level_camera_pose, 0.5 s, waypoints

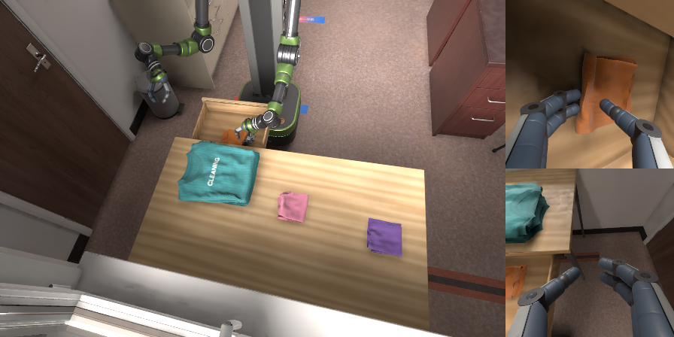R -606 1100 966, -14 71 -69, -98 -2 18, 27, tips 0 -23 146, 12 21 147, -12 21 147. L -206 1317 842, -47 88 -3, -86 -45 23, 27, tips 0 23 145, 12 -21 146, -12 -22 146. Base. Camera 2022, -10 89 44, 99 11 0
R349775491486571431402498518027t500500500i500500500m500500500 L448829461453588497414455523027t500500500i500500500m500500500 B500500500

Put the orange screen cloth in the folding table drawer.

Rm500501500 L449830459495599487402498522027
